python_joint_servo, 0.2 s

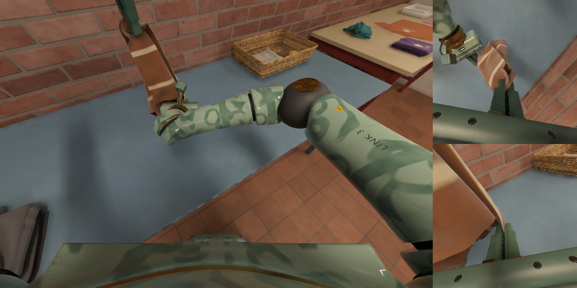R joints 93 -9 -107 82 49 -102 138, 591 115 141, 92 3 -39, 3 -100 0, 3. L joints 145 25 -118 80 151 -108 41, 562 186 378, 21 13 -97, 60 76 23, 3. Torso joints 276. Base. Head 0 56. Camera 163 0 498, 56 0 -83, 0 -100 0
right.servo_j([1.623, -0.153, -1.873, 1.439, 0.850, -1.779, 2.404])
right.gripper.move(0.003)
left.servo_j([2.529, 0.429, -2.068, 1.397, 2.630, -1.884, 0.723])
left.gripper.move(0.003)
torso.move(0.276)
base.move(0.000, 0.000, 0.000)
head.move(0.001, 0.978)

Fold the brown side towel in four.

right.gripper.move(0.004)
left.servo_j([2.529, 0.429, -2.068, 1.398, 2.630, -1.884, 0.724])
left.gripper.move(0.000)
